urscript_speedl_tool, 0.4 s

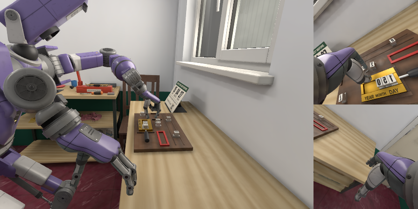R -105 263 298, 0 100 0, 100 0 6, 96, tips 15 -12 123, 21 106 124, 4 106 125, -13 107 122. L -12 300 809, -1 100 0, -96 -1 -28, 15, tips 15 -26 125, 15 -68 126, 7 -43 72, -10 -40 66. Camera 372, 1 28 96, 100 -4 0

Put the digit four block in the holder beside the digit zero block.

speedl(in_tool([0.000, 0.000, 0.000, 0.00, 0.00, 0.00]), a=5) # right
rq_move(0) # right
set_thumb([0.000, 0.000, 0.000]) # right
set_index([0.000, 0.000, 0.000]) # right
set_middle([0.000, 0.000, 0.000]) # right
set_ring([0.000, 0.000, 0.000]) # right
speedl(in_tool([-0.038, -0.078, -0.005, 0.00, 0.01, -0.31]), a=5) # left
rq_move(215) # left
set_thumb([0.000, 0.000, 0.000]) # left
set_index([0.000, 0.000, 0.000]) # left
set_middle([0.000, 0.000, 0.002]) # left
set_ring([0.000, 0.000, 0.000]) # left
